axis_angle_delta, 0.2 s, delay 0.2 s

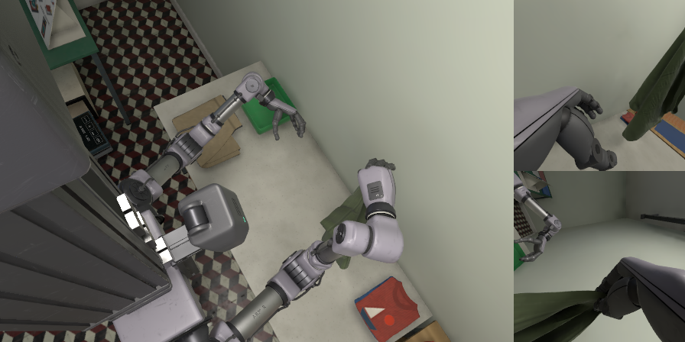R 622 -46 739, 74 26 -62, 2 91 41, 0, tips 11 43 124, 21 50 126, 5 54 127, -11 47 121, -28 48 109. L 608 275 402, -27 -78 -57, -93 36 -5, 68, tips 15 -6 124, 24 -88 126, 5 -88 125, -14 -88 121, -36 -87 110. Base. Camera 130 -190 1641, 23 30 -93, 87 -49 6

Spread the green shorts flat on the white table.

right position: -0.4 -1.6 -1.3; rotation: -0.54 -0.03 -0.84 0.6; gripper: 0.0; thumb: 1.2 4.5 -3.0; index: -0.2 -2.9 -1.6; middle: 0.0 -1.8 -1.0; ring: 0.0 0.0 0.0; little: 0.0 0.1 0.0
left position: -0.1 -0.3 -0.2; rotation: -0.89 0.45 -0.03 0.2; gripper: 6.7; thumb: 0.0 0.0 0.0; index: 0.0 0.0 -0.1; middle: 0.0 -0.1 0.1; ring: 0.0 0.0 0.0; little: 0.0 -0.1 0.0
base: 0.0 0.0 0.0
